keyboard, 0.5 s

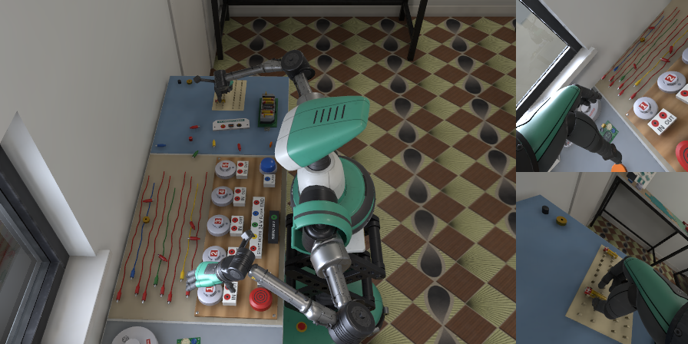R -226 1531 1728, -9 100 1, 6 -1 100, 9, tips 15 30 124, 15 64 125, 6 43 74, -10 40 66, -22 39 59. L -177 1318 688, 0 100 0, 95 0 -31, 96, tips 15 12 123, 21 -106 124, 4 -106 125, -13 -107 122, -28 -104 102. Base. Camera 1563, -3 77 64, 100 4 0

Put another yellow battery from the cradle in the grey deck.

R> f12
